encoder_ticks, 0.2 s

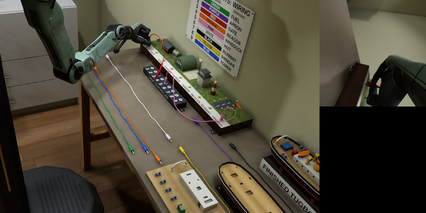R joints -36 13 89 -21 -33 -47, 685 347 64, 86 -23 -46, 30 95 8, 0, tips 21 43 128, 25 67 130, 8 54 76, -14 51 67. Torso joints 614. Base. Camera -91 -1141 916, 41 69 -60, 89 -44 10
1635,2199,3060,1809,1671,1510,0,21,43,128,25,67,130,8,54,76,-14,51,67,614,0,0,2048

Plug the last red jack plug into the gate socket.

1636,2197,3054,1816,1672,1513,0,26,59,120,29,51,119,8,54,76,-14,51,68,613,0,0,2048
